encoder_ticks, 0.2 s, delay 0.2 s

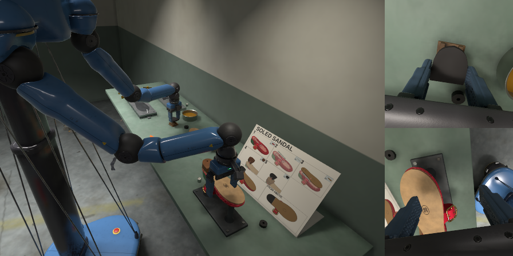R joints 0 41 67 0 -109 -120, 659 -215 1044, 0 0 -100, -87 -50 0, 94. L joints 48 28 60 0 -87 -95, 427 606 874, 0 1 -100, 73 68 1, 55. Torso joints 786. Base. Camera 539 -822 1641, 1 86 -51, 100 1 4
2048,2517,2815,2048,809,683,94,2598,2368,2727,2046,1055,962,55,786,0,0,2048

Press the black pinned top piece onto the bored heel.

2048,2517,2814,2048,810,682,94,2530,2308,2923,2051,922,1010,45,786,0,0,2048
